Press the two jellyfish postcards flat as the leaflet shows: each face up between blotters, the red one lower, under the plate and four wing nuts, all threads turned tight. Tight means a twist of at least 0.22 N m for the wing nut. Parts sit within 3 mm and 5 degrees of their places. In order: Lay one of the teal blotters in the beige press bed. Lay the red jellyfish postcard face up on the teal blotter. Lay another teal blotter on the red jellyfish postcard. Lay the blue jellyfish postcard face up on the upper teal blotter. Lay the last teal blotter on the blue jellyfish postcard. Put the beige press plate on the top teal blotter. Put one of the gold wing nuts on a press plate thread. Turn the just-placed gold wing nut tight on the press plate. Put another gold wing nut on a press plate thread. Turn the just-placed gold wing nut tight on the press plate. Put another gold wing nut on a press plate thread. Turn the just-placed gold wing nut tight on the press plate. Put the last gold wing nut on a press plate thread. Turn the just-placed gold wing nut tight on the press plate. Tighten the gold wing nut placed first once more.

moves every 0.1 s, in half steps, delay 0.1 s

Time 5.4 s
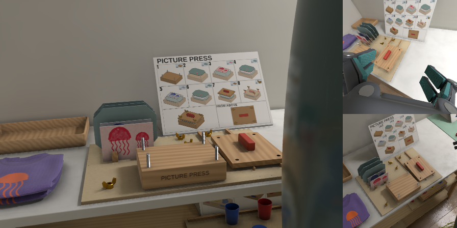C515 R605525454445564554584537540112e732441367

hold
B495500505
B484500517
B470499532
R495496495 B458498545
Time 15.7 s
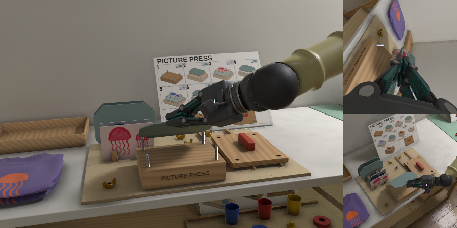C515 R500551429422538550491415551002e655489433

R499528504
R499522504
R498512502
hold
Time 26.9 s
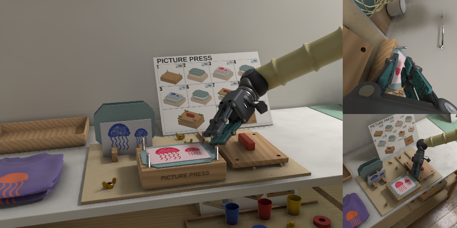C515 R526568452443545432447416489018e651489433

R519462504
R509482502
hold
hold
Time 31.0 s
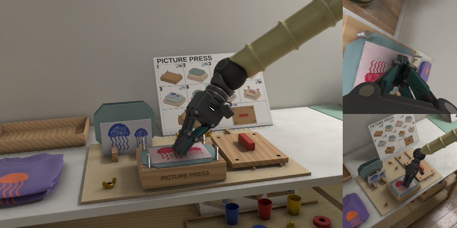C515 R502571441441571460428432487000e632467431

R502484500500500500510
R519476504500500500508
R539470508500500500514
R562472510
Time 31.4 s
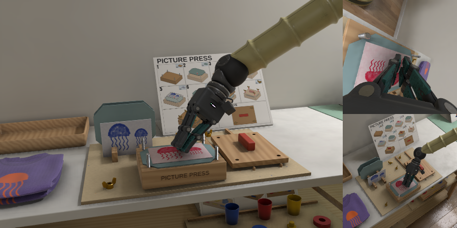C515 R503568441441571460428432487010e634464430

R579480513498500500510
R574488512
R558496511
R530500505
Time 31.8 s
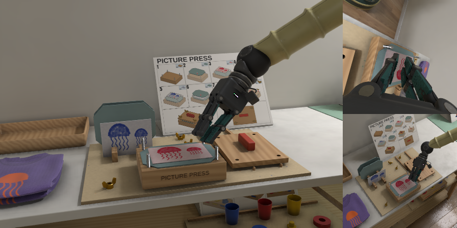C515 R518564444441570460428432487018e648461427

hold
R500500500
hold
hold
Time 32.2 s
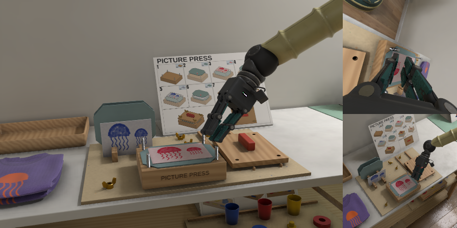C515 R522564445441570460428432487018e651461426

hold
hold
R500500500
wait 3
R483492516495510495500
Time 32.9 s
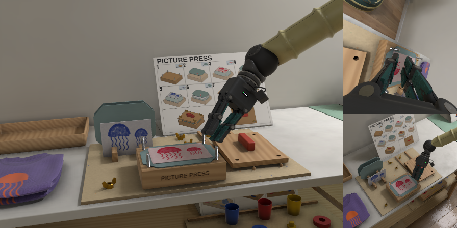C515 R523564445441570460428432487018e651461426

R465484535487524489500
R444478550480536484500e439478502
R432470563476544483503
R426466570473550482500
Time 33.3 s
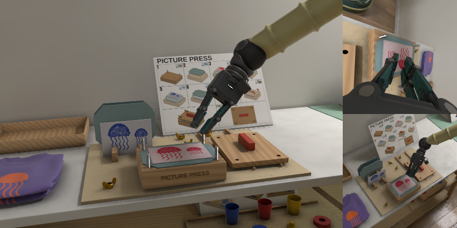C515 R513560454440571464421439511018e642458427

R421464576471556480503
R419464576469556480500
R419464576470556484500
R419466578468558487500
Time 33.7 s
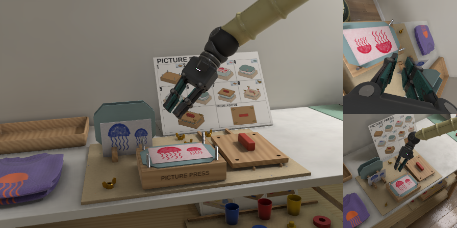C515 R496552470438573472427459554022e620452425

R419464578468558487500
R419464576468558487500e400506486
R421466576469558489500
R428470570472554492500
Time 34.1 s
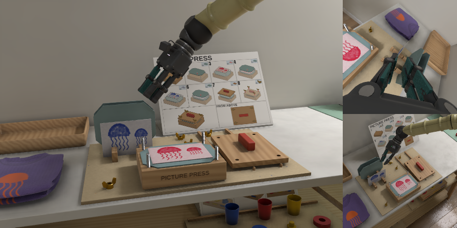C515 R479544487436574481456484588022e597451422

R433478558476544493500
R448498532487528497500
R463518510496514499500
R484516502
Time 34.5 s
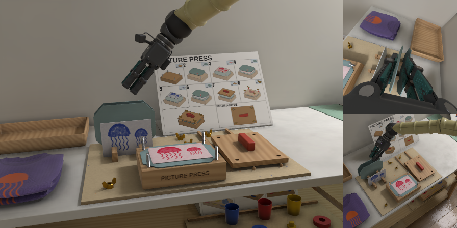C515 R466542498435575487481500598022e579458420

hold
hold
R500500500
R498502500
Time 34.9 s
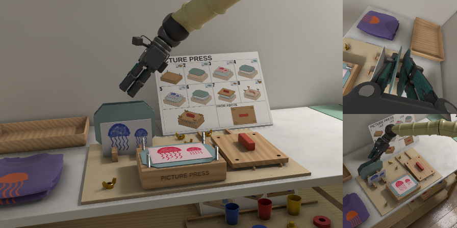C515 R464543497435575488482500598022e577460420

R491514498
R485524495500498500500
R478530495
R476530493
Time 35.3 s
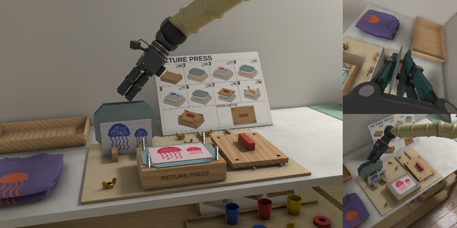C515 R462547497435575487481500598022e576462420

R476526493
R481520496
R489514498
hold
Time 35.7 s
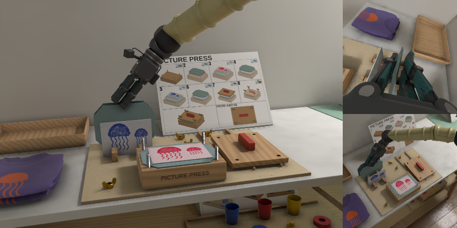C515 R457552496435575487481500598022e572467420

hold
R502496498500500500478
R500498498
hold
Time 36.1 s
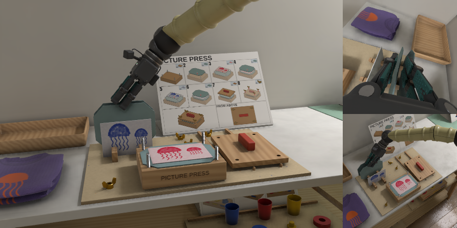C515 R457552496435575487481500598017e571468420

hold
hold
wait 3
R500474500
R503444495502500502500
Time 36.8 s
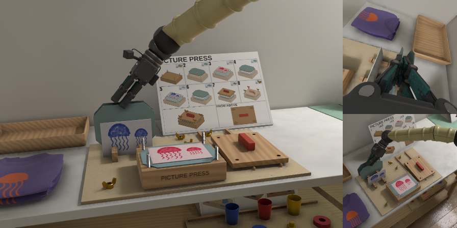C515 R457552496435575487481500598002e571468420

R515422478509498504500
R527414457516498507500
R541418437525500509500
R550432423529498512500
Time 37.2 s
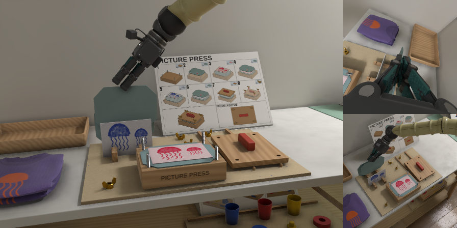C515 R461535490432573494481490598002e578452416

R556446411533498511500e618402471
R561456406537498510500e623420472
R563470399540498511500
R563486397541498509500
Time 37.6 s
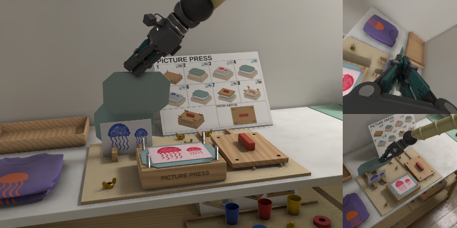C515 R474524470425565514483461590002e604428409

R563512399541500507500
R561532400540502505500
R560548404540502503500
R556558411538504504500e529526520
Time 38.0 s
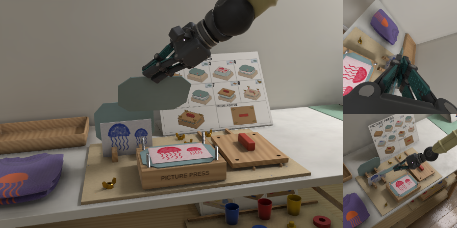C515 R488527447422553534487433573002e626424408

R551566417535504502500
R545566426531504501500
R532560450521504501500
R513550476510502500500
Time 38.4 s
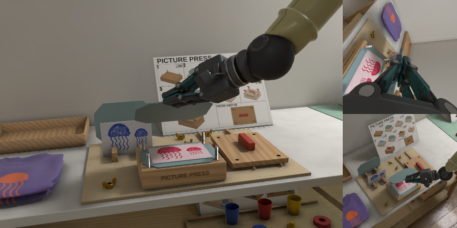C515 R500540430422541548490417554002e629430413

R502534491504500499500
R500514498
hold
hold
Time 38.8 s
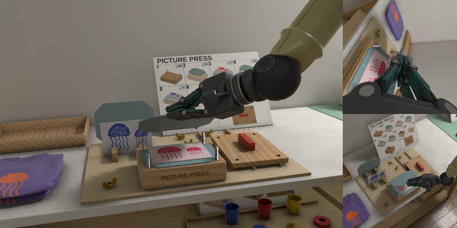C515 R501546428423539550490415552002e626436416

R498518502
R499536504
R499542506
R499538506
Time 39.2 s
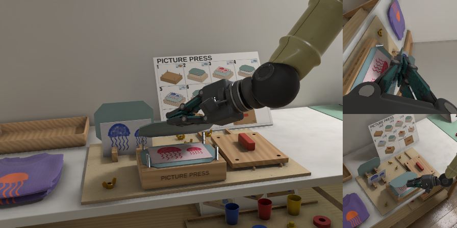C515 R500551429423539550490415552002e625439418

R499528506
R497520505
R498512502
hold
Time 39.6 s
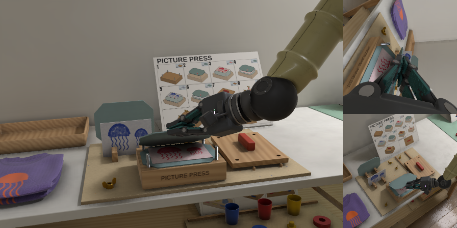C515 R500556430423539550490415552002e624445422

hold
R498502502
R500500500
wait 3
R498500500500500500512
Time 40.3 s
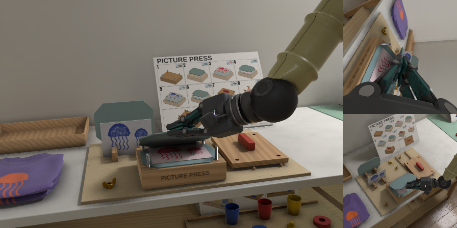C515 R500557430422539550490415552002e624446422

hold
hold
hold
R502500498
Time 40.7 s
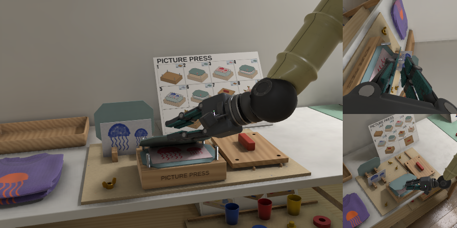C515 R500557430422539550490415552018e624446422

R502518491
R502540481
R503552479
R504550481
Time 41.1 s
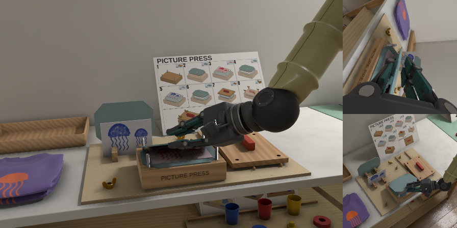C515 R501562427422539549490415552018e622449424

R505534478
R506516472
R506500464
R507488457
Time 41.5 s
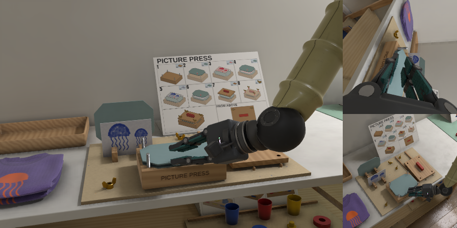C515 R502569422422539550491415552018e620456427

R506474462e489474488
R505460468
R502468481
R501488494
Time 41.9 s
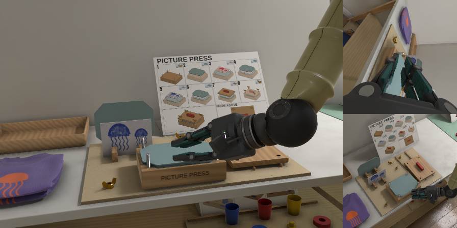C515 R503562414422539550490415552018e618451425

hold
hold
R497490521493498504500
R494482546483496506500
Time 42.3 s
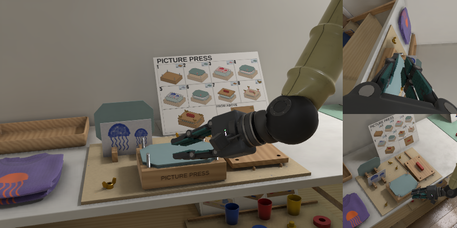C515 R503562414422539549490416553018e619450424

R496474571473494506500
R493468588465492508503
R492468600459490507500
R492476609455490508500
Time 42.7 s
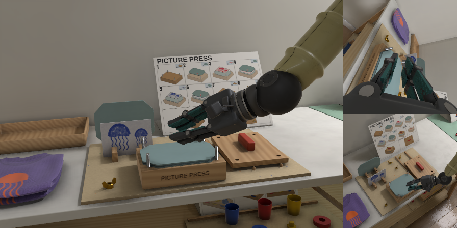C515 R501556430418545536492429570021e636451424

R491488613454490506500
R491502613454490504500
R493516610453492502500
R492528609455494500500
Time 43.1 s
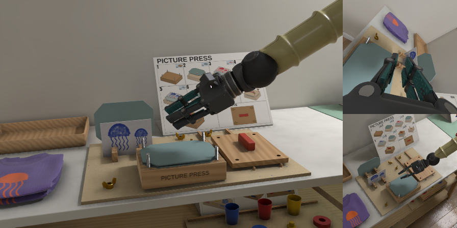C515 R499554455415550513488456589021e650463427

R491538605457494500500
R492546598460494497500e457572526
R490548589464494496500e446566523
R488544573470496497500
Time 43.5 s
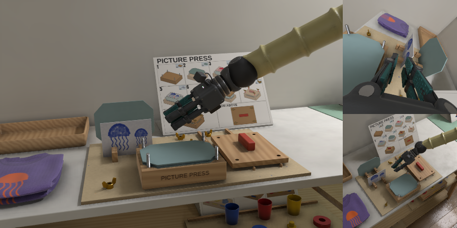C515 R497563478416553492483488598021e644478433

R479536542481498498500
R472524511
R481512498500502500500
R494502499
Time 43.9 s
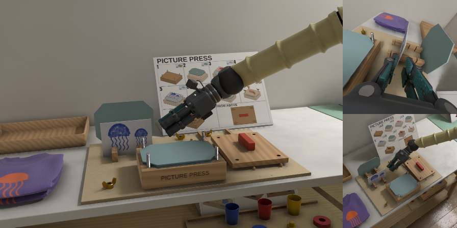C515 R492571485417553484481500598021e632488436

hold
hold
R483510496
R465520492500498500500
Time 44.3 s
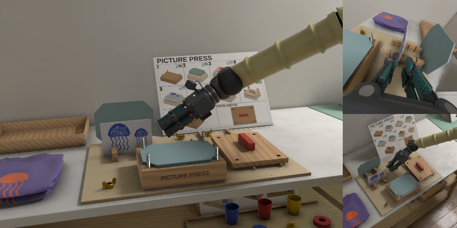C515 R492571485417553485482500598021e632488436

R458526489
R463522492
R478512495
hold
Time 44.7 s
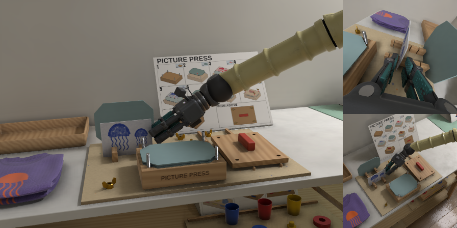C515 R484576483417553483480500598021e625492437

hold
hold
R500498500500500500479
hold
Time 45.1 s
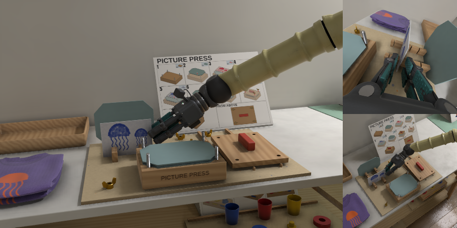C515 R484576483417553484481500598021e624492437

R500500500
hold
hold
hold
R500478500
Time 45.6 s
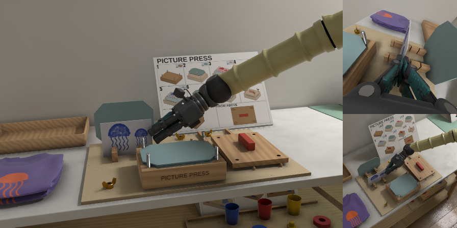C515 R484576483417553484481500598001e624492437

R502452498498500498500
R508428490487504497500e510444491
R517418478473506492500e514434489
R530424462454510488500e513426485
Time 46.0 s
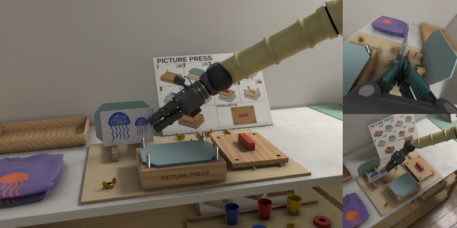C515 R485565482417553482483507598001e625485436

R540440458443514482500e509430484
R541450454438514479500e504432481
R542454451435514476500e499436480
R542460451436514474500
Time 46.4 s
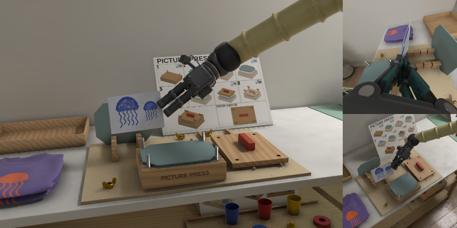C515 R494552473422554468497548588001e628469432

R544466451438514471500
R544472451439514467500
R544478451441514464500
R542482451442514464500e488462484
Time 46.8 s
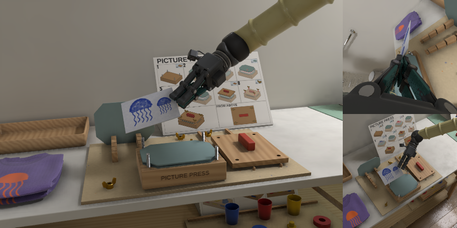C515 R504545462430552452521580556001e628456427

R541488454444512463500e487470487
R540494458451510464500e474468485
R533498464458508469500e454460480
R519512475472504478500e445470484
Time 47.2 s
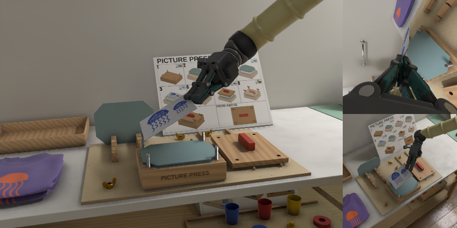C515 R513543452438549439548586520001e625448423

R508522488487502489500e449486491
R503520497495500495500e470498497
Re490500500
hold
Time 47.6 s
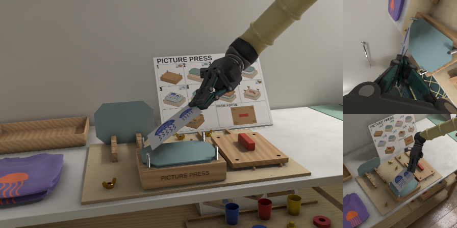C515 R515546450441548435555583511001e616444421

hold
hold
hold
R497518497498500500500
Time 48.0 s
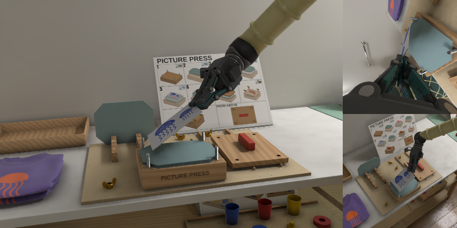C515 R515546450441548435555583511001e616444421

R493534495
R493536497498500500500
R498526498
R499514496
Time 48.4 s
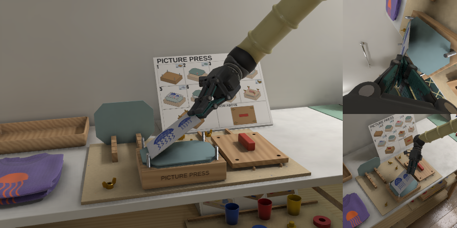C515 R514553450441547434555583510001e614448423

hold
hold
R500500500
R500500500500500500512
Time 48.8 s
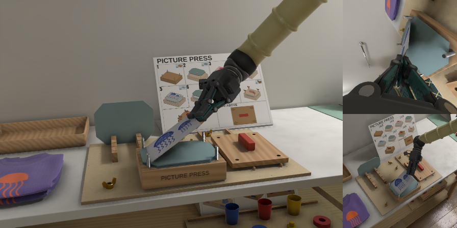C515 R514554449441547434555583510001e614449424

hold
hold
hold
R502504500
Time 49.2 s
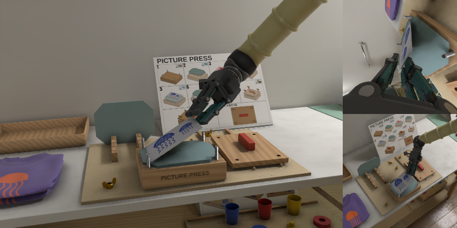C515 R514554449441547434555583510018e614449424

R515526503
R526550504
R526558504
R523554503
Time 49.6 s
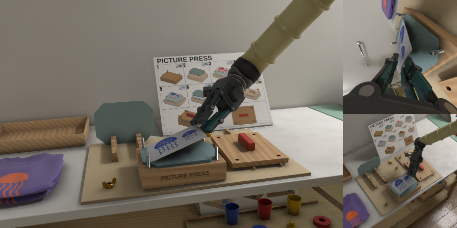C515 R517561450441547434555583510018e615452425

R525536502
R530516505
R536498506
R541486507
